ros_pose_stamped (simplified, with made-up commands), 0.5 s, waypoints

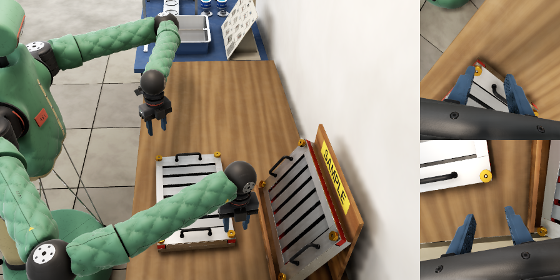R 840 -468 151, 0 1 -100, 98 18 1, 45. L 567 -27 151, 0 0 -100, 82 57 0, 45. Base. Camera 746 -1233 1154, 1 75 -66, 100 0 2
right_pose: {position: {x: 0.8403, y: -0.4676, z: 0.1506}, orientation: {x: -0.641, y: -0.768, z: -0.004, w: 0.000}}
right_gripper: {position: 0.0454}
left_pose: {position: {x: 0.5666, y: -0.0272, z: 0.1514}, orientation: {x: 0.465, y: 0.885, z: 0.000, w: 0.001}}
left_gripper: {position: 0.0454}
base: {forward: 0.0000, left: 0.0000, turn_left: 0.000}

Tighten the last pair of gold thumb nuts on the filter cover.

right_pose: {position: {x: 0.8436, y: -0.5007, z: 0.1506}, orientation: {x: -0.641, y: -0.767, z: -0.003, w: 0.001}}
left_pose: {position: {x: 0.5634, y: 0.0043, z: 0.1519}, orientation: {x: 0.465, y: 0.885, z: 0.001, w: -0.002}}
base: {forward: 0.0001, left: 0.0000, turn_left: 0.000}
